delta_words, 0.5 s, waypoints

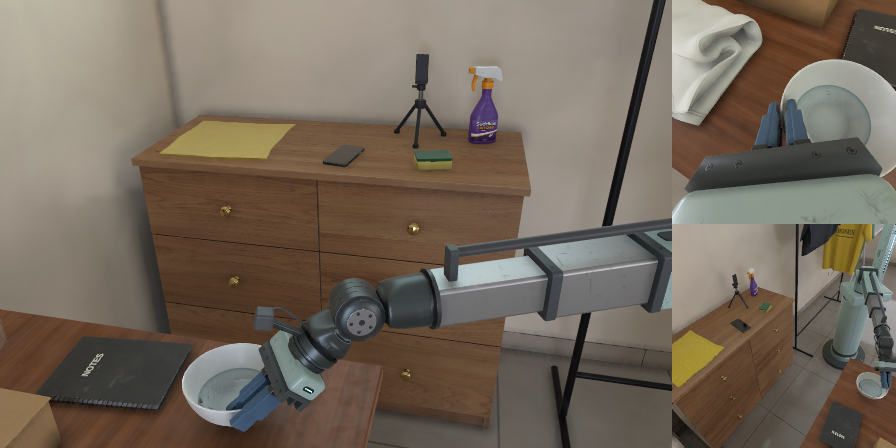R -141 584 560, -73 64 -21, -37 -11 92, 12. Camera 663, -1 46 89, 100 2 0

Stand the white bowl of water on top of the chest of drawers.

R right 1 up 34 away 1 tipaway 1 close 12
